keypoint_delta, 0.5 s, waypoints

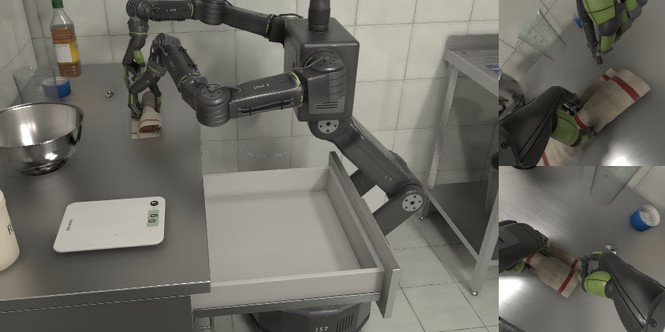R -342 586 1550, 50 86 -12, -86 48 -17, 0, tips 33 78 94, 29 111 121, 5 40 64, -9 38 59, -22 37 54. L -320 640 1424, 13 99 -1, 99 -13 -2, 31, tips 17 -23 125, 21 -70 126, 4 -68 125, -13 -66 122, -28 -64 109. Base. Camera 1572, 0 51 86, 100 1 0

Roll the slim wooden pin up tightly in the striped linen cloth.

R506488564421536501416523504t500500500i500500500m500500500r500500500l500500501 L425502495486502496515499500t499478494i499513497m500506498r500503499 B500500500
